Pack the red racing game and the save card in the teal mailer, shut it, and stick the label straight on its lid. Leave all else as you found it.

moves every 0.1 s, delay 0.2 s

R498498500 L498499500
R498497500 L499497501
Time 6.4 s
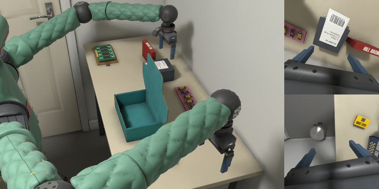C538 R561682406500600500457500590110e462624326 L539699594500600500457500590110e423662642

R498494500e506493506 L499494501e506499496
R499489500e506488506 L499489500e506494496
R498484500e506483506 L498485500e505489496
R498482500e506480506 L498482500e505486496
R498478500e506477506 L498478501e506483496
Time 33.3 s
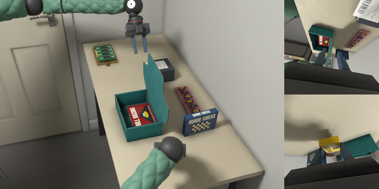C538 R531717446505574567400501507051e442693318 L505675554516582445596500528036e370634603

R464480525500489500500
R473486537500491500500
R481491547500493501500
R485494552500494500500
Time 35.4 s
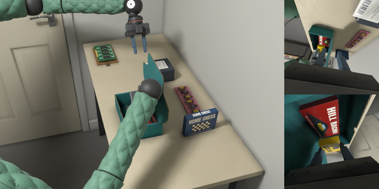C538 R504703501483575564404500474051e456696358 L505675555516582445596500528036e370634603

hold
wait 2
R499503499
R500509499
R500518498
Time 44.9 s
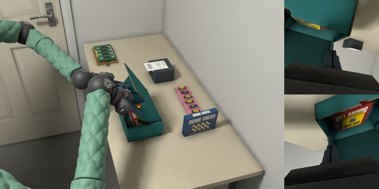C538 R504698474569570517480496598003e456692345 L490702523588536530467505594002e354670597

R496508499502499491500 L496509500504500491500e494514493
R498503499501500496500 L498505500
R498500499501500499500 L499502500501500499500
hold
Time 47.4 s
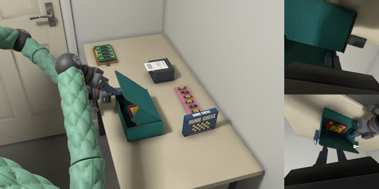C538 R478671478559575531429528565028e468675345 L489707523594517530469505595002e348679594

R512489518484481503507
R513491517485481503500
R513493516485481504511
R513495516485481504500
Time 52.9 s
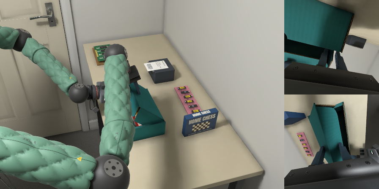C538 R497694498528596508408529474044e481657369 L489707523594518530469504595024e348679594

L485495495
L475494492e490501503
R499502499500500499500 L468494491497499499500e485502504
R499504499501499497500 L467494495494498498500e481503505
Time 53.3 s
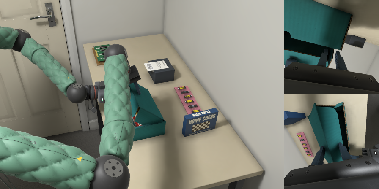C538 R497694498528596508408529474045e481658369 L486706522594517530469504595024e346680594

R498507499502499494497 L470496503489498497504e476504505
R497511499503498490500 L473497512484497495500e471503507
R495513498504498488500 L479499519479496494507e470502506
R495514498504499487500 L489499525477495494500e473501505
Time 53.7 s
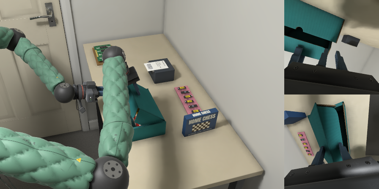C538 R497696498533594509410534473044e480658368 L473704521594518530467514593024e337680597

R495514497504499487500 L501499530476495494500e479500504
R495514497504499488500 L513499535476495493500e487500502
R495512497503500492503 L522499538476495493500e494501501
R495509497501500499500 L528499539475495494500e500502499
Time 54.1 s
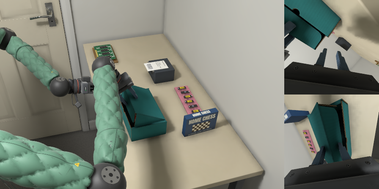C538 R495702498549586515418551474043e479661364 L468704531593521530464545581031e325681600

R495505497498500507509 L529498538476495494500e503503498
R495501497495500513500 L529497539476495493500e505504496
R494498497494500517508 L528499539476495493500e507505495
R493498497494500519500 L529499540476495493500e510506494
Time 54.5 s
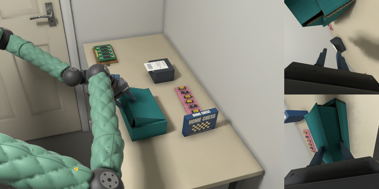C538 R493706497551585516419553475052e478664363 L479705548593523529464574557031e323681600

R493497497495500518512 L529498538476495494500e512508493
R491499496495500516500 L529498537477495494500e512516487
R491501495496500512513 L526497534479495494500e511527478
R490505496497500508500 L520498527483496495500e510529476
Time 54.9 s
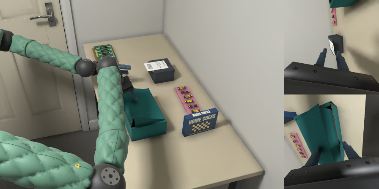C538 R490706497528596509409529471072e478663366 L492705565593525528468592524031e325683599

R490508496498500506504 L515498520487497496500e510522481
R492511496 L509498512492498498500e510514487
R495514497 L505498506496499499500e508509490
R496515497
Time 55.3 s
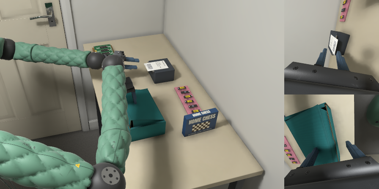C538 R487708496515599504406515470090e478664367 L502705578593526526474597497031e327692591

R497512498
R499509498
R499505499
hold
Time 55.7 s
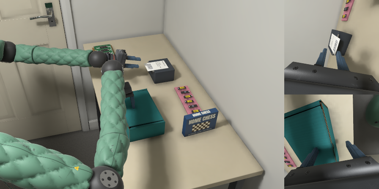C538 R485713495514599504406515470090e477667367 L503705580593526526475597493031e328694589

hold
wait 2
L500498498
L501498497
hold
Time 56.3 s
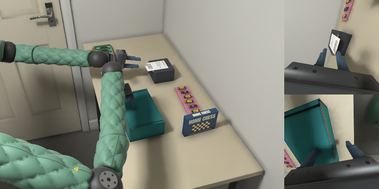C538 R485715495514599504406515470089e476667367 L503705579593526526475597493031e328694589

hold
hold
R499501499
hold
R499502498
R499503498
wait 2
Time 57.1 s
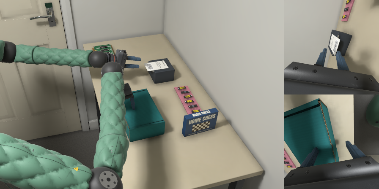C538 R485715495514599504406515470090e476667366 L503705579593526526475597493031e328694589

L501502499
L504506500500500500497
L508511502
L512513503
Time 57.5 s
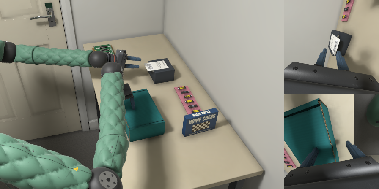C538 R485715495515599505406516470090e476667366 L504705579593526526475597493031e328695589

L514512504
L514507503e519501494
L514502504
L513500503
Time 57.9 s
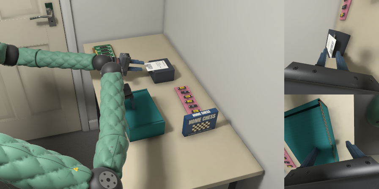C538 R485715495515599505406516470090e476667366 L509711581593526526475597493028e332697585

L512498501
L508497501
L504497501
hold
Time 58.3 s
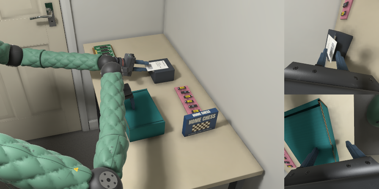C538 R485715495515599505406516470090e476667366 L514712582593526526475597493028e337697584

hold
hold
L500498499500500500472
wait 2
L499499498
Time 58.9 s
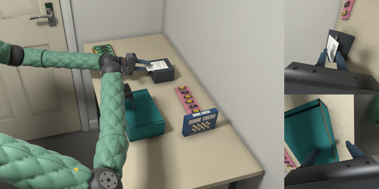C538 R485715495515599505406516470090e476667366 L516711583593526526475597493028e339696584

hold
hold
R499501498 L499497498
R499498498 L498495498
R498493498 L496490498
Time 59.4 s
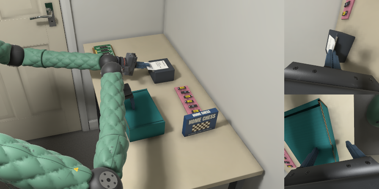C538 R485715495515599505406516470090e476667366 L516711583593526526475597493000e339697584

R497486498 L494483497e502491507
R499479499500500501493 L492477497e502488510
R504477500 L492473496
R511479503499500502477 L492474493
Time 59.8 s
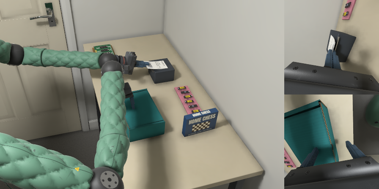C538 R485713495514599504406514470089e477667366 L515708582593526526475597493000e338695586

R518480505499500503500e507486513 L493475487
R522482507499500503482 L493481478
R524482507499500503500 L492486470e505504495
R524481507499500504483 L490490461e506509491
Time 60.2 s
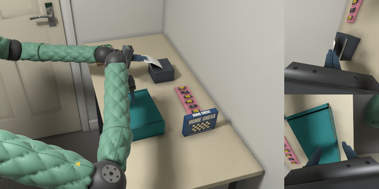C538 R489704496511599503405511470066e479662369 L511698580593526526475597493000e336691589

R525481507499500504500 L490493454e508514485
R525481507499500503484 L491496448500499500500e510518480
R523483507499500503500 L491497449e511518479
R522484506499500502493 L491498447e512519478
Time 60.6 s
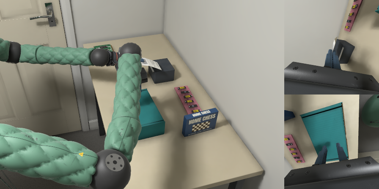C538 R500697500505600502405506470031e482656374 L507694564593526526475597493000e336695587

R518487505499500502500 L491498448e512519477
R513489504500500502495 L490498446e513519475
R508492502 L490497448500499500500e514518475
R504495500 L490497448e515517473
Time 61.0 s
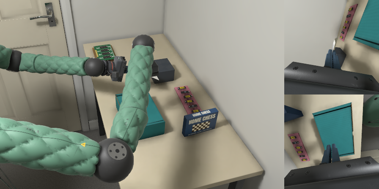C538 R509691503501600500405501470005e483652380 L504694543593526527475597493000e339703578

L490498447e515517472
L491498449501499499500e515516472
L491497450e516516471
L492498456500499500500e514513474
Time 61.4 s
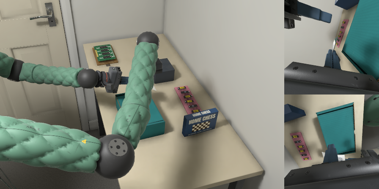C538 R512689503500600500405500470000e484651381 L499693521592526528475596492000e343710568

L493498463e512510477
L495498474e509507483
L496499483e506504489
L497499491
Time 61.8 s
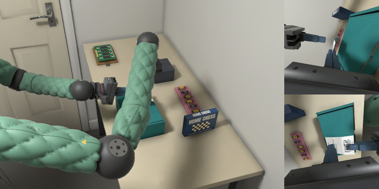C538 R512689503500600500405500470000e484651381 L496693502592526529475597492000e348716557

hold
hold
hold
hold
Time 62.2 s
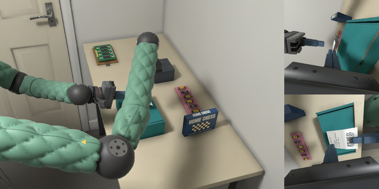C538 R512689503500600500405500470000e484651381 L495693497592526529475597492000e349717553

hold
L498498501
hold
R498498501 L499499501
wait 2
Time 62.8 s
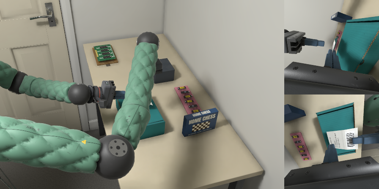C538 R512689503500600500405500470000e484651381 L495693498592526529475597492000e349717554

R499500500 L498500500
R499502500 L498502500
R499505500 L499504500
R499507500 L499506501
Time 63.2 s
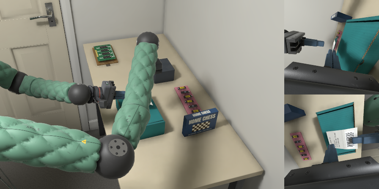C538 R512689503500600500405500470000e484651381 L495693498592526529475597492000e348717554

R499510500 L498509501
R499512500500499500500 L498511501500499500500e498502499
R499513499 L498513500e499502499
R499513499 L498513500e498502498
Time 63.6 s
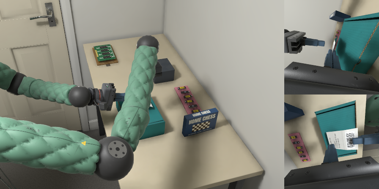C538 R512693503500600500405500470000e483652381 L495697498592526529475597492000e347719553

R499513500 L498512500e497502498
R499513500 L498510500e497502498
R499513500 L497510500e498502498
R499512500 L497509499e498502498
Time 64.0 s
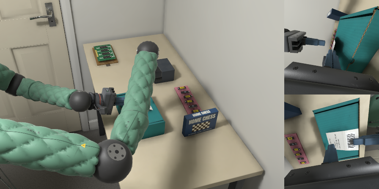C538 R512699503500600500405500469000e482655381 L494702498592526530475597492000e345720553

R499509500 L498508499e499501498
R499507500 L498506499
R499504500 L498504500
R498502500 L498502500
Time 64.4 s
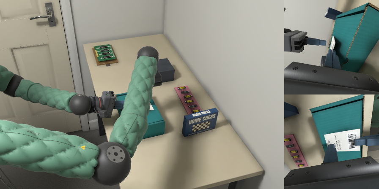C538 R512705503500600500405500469000e481657381 L494707498592526530475597492000e343721552

R499500500 L499500500
L499499500
hold
hold
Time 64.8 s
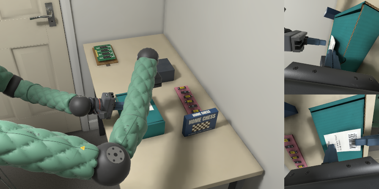C538 R512706503500600500405500469000e481658381 L494708498592526530475597492000e342721551

R498503500
R498508500
R498512499
R498512499
R499511500
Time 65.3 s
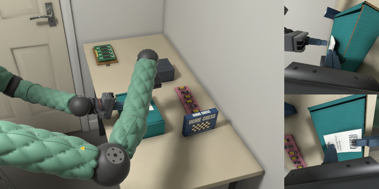C538 R512708503500600500405500469000e480659381 L494708498592526530475597492000e342721551

R499508500
R499505500
L499499500500500500513
hold
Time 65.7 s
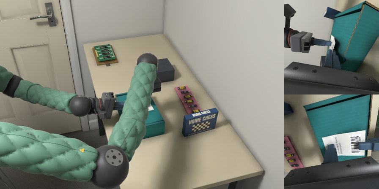C538 R512712503500600500405500469000e480661381 L494708498592526530475597492000e342721551

hold
hold
L498499500
L495498499
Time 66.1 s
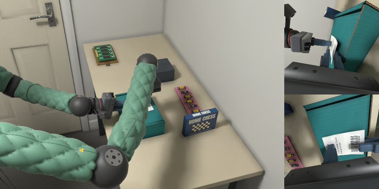C538 R512712503500600500405500469000e480661381 L494708498592526530475597492013e342721551

L491497497
R499499500 L485496495e495501501
R496494499 L480495494500500500509e492502502
R486491496 L476492493e490502502
